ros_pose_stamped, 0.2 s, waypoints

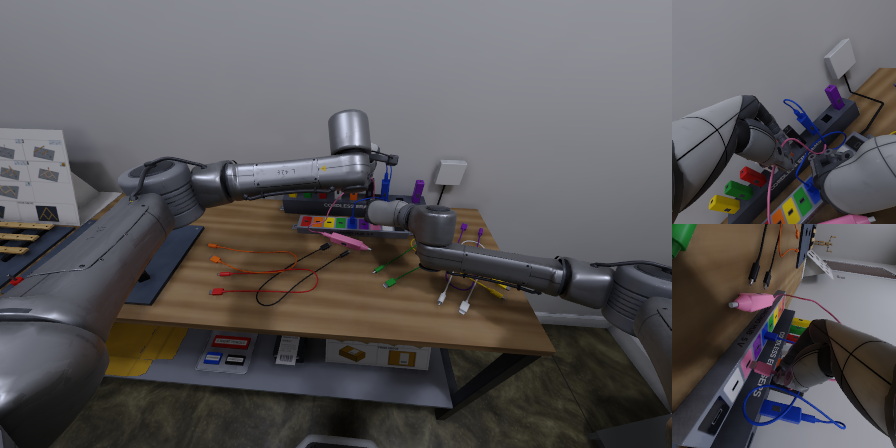R 723 -74 86, 88 0 -48, 1 100 3, 0, tips 17 42 135, 19 54 135, 7 49 68, -11 47 60. L 721 -38 189, 17 -4 -98, -95 26 -17, 0, tips 19 -45 123, 19 -56 125, 7 -48 70, -11 -46 62. Base. Head 4 42. Camera 140 5 558, 74 6 -68, 7 -100 0
right_pose: {position: {x: 0.7228, y: -0.0741, z: 0.0860}, orientation: {x: 0.014, y: 0.860, z: 0.010, w: 0.510}}
right_gripper: {position: 0.0000}
right_thumb: {thumb_x: 0.0171, thumb_y: 0.0425, thumb_z: 0.1350}
right_index: {index_x: 0.0194, index_y: 0.0540, index_z: 0.1353}
right_middle: {middle_x: 0.0066, middle_y: 0.0489, middle_z: 0.0680}
right_ring: {ring_x: -0.0109, ring_y: 0.0470, ring_z: 0.0604}
left_pose: {position: {x: 0.7205, y: -0.0383, z: 0.1887}, orientation: {x: -0.606, y: 0.791, z: -0.068, w: 0.055}}
left_gripper: {position: 0.0000}
left_thumb: {thumb_x: 0.0187, thumb_y: -0.0450, thumb_z: 0.1226}
left_index: {index_x: 0.0194, index_y: -0.0560, index_z: 0.1246}
left_middle: {middle_x: 0.0071, middle_y: -0.0484, middle_z: 0.0696}
left_ring: {ring_x: -0.0107, ring_y: -0.0461, ring_z: 0.0619}
base: {forward: 0.0000, left: 0.0000, turn_left: 0.000}
head: {pan: 0.074, tilt: 0.737}

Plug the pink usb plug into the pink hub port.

right_pose: {position: {x: 0.7228, y: -0.0738, z: 0.0861}, orientation: {x: 0.014, y: 0.860, z: 0.010, w: 0.509}}
right_gripper: {position: 0.0005}
right_thumb: {thumb_x: 0.0180, thumb_y: 0.0529, thumb_z: 0.1319}
right_index: {index_x: 0.0202, index_y: 0.0435, index_z: 0.1313}
right_middle: {middle_x: 0.0066, middle_y: 0.0479, middle_z: 0.0688}
right_ring: {ring_x: -0.0109, ring_y: 0.0461, ring_z: 0.0614}
left_pose: {position: {x: 0.7206, y: -0.0385, z: 0.1892}, orientation: {x: -0.604, y: 0.793, z: -0.068, w: 0.053}}
left_thumb: {thumb_x: 0.0195, thumb_y: -0.0516, thumb_z: 0.1205}
left_index: {index_x: 0.0205, index_y: -0.0497, index_z: 0.1206}
left_middle: {middle_x: 0.0070, middle_y: -0.0484, middle_z: 0.0695}
left_ring: {ring_x: -0.0106, ring_y: -0.0462, ring_z: 0.0619}
head: {pan: 0.073, tilt: 0.737}
